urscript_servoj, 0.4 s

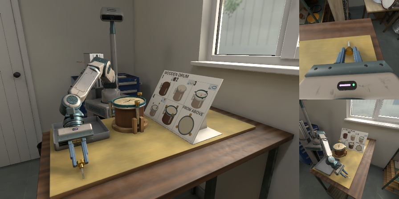R joints 42 63 -16 54 73 33 103, 670 -575 908, 72 -27 -64, -34 -94 1, 24. Torso joints 482. Base. Camera 1157 -791 1252, -63 72 -27, 75 66 0
servoj([0.7310, 1.1053, -0.2842, 0.9492, 1.2669, 0.5802, 1.7959])
rq_move(199)
set_torso([0.482])
set_base([0.000, 0.000, 0.0000])

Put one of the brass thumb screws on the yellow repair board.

servoj([0.7316, 1.1084, -0.2826, 0.9527, 1.2673, 0.5779, 1.7906])
rq_move(224)
set_base([0.000, 0.000, -0.0001])
